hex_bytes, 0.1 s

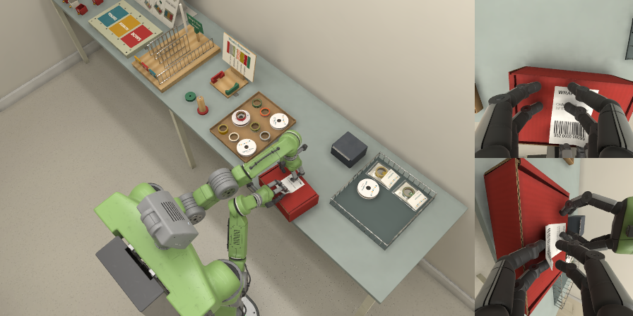R 40 1676 854, 67 52 53, 40 -86 32, 14, tips 19 -19 148, 18 11 146, -18 9 146, -18 -15 147. L 87 1689 943, 3 100 1, 61 -1 -79, 41, tips 19 29 146, 18 -28 146, -18 -25 146, -18 25 146. Base. Camera 1789, -8 85 52, 100 9 0

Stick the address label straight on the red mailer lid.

7FE7FE7FB800800800E73800800800800800800800800800800800800800800800800800800A7B800800800800800800800800800800814800800800800
